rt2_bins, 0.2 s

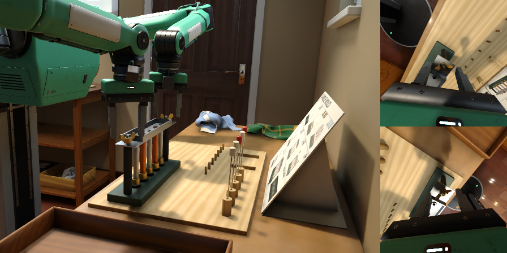R 429 -205 187, 0 0 -100, -74 -68 0, 56. L 428 64 188, 0 0 -100, 92 38 0, 56. Base. Camera 778 -922 387, -26 94 -22, 96 28 4

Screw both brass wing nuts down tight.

0 128 128 128 128 128 220 126 128 128 128 128 127 219 125 128 128 128
